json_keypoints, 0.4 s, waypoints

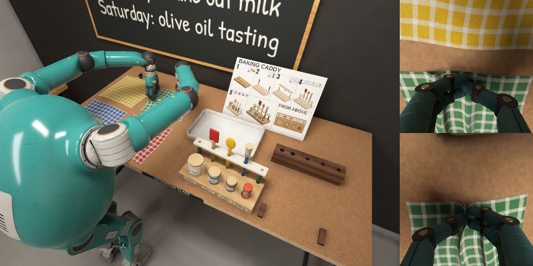R 629 -100 14, -1 0 -100, -100 -4 1, 0, tips 0 -7 141, 12 10 144, -12 9 143. L 624 103 14, -1 1 -100, 100 3 -1, 0, tips 0 1 138, 12 -5 142, -12 -5 142. Base. Camera -193 -674 828, 61 35 -71, 50 -87 0
{"right": {"points": [630.9, -99.3, 134.2, 639.2, -99.1, 14.1, 619.2, -99.9, 14.4], "thumb": [0.0, -6.6, 140.8], "index": [11.5, 9.7, 143.6], "middle": [-11.5, 8.7, 143.2]}, "left": {"points": [625.7, 102.0, 133.9, 634.2, 102.9, 13.8, 614.2, 102.3, 14.1], "thumb": [0.0, 1.0, 138.1], "index": [11.5, -5.5, 141.6], "middle": [-11.5, -5.4, 141.5]}, "base": [0.0, 0.0, 0.000]}

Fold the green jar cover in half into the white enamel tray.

{"right": {"points": [630.9, -99.5, 134.0, 639.4, -99.3, 13.9, 619.4, -100.1, 14.1], "thumb": [0.0, 11.7, 130.8], "index": [11.5, -7.0, 136.6], "middle": [-11.5, -6.3, 137.2]}, "left": {"points": [625.8, 102.0, 134.2, 634.6, 103.0, 14.1, 614.1, 102.3, 14.3], "thumb": [0.0, 7.9, 145.6], "index": [11.5, -6.7, 146.7], "middle": [-11.5, -6.7, 146.7]}, "base": [0.0, -0.1, 0.000]}
